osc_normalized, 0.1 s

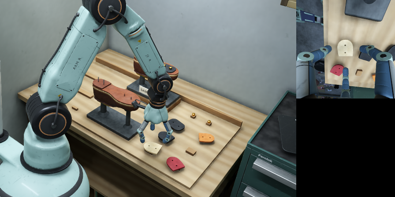R 311 -175 89, -1 1 -100, 94 -35 -1, 81, tips 0 -48 147, 42 24 147, -42 24 147. Base. Camera -554 -706 962, 69 45 -57, 59 -80 7

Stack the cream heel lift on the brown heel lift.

[-0.001, -0.006, -0.077, 0.000, 0.000, 0.000, -0.14, 0.000, 0.000, 0.000, 0.000, 0.000, 0.000, 0.000, 0.000, 0.000, 0.000, 0.000, 0.000]
